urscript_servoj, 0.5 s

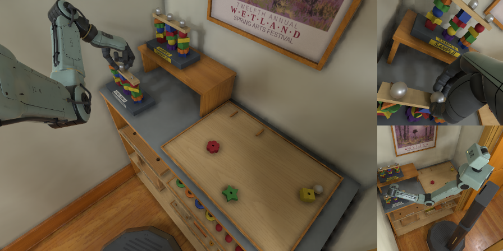R joints -38 32 81 -40 -104 71, 639 278 177, 2 -2 -100, 69 -72 3, 21, tips 20 35 148, 30 76 150, 8 76 149, -14 52 68. Torso joints 833. Base. Camera 55 -283 678, 59 25 -76, 39 -92 0
servoj([-0.6663, 0.5652, 1.4095, -0.6973, -1.8234, 1.2347])
rq_move(208)
set_thumb([0.020, 0.035, 0.148])
set_index([0.030, 0.076, 0.150])
set_middle([0.008, 0.076, 0.149])
set_ring([-0.014, 0.052, 0.068])
set_torso([0.833])
set_base([0.000, 0.000, 0.0000])

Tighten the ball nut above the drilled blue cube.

servoj([-0.5604, 0.3954, 1.6988, -0.3840, -1.5372, 0.5461])
rq_move(204)
set_index([0.031, 0.077, 0.150])
set_middle([0.008, 0.078, 0.149])
set_base([0.000, 0.000, 0.0004])
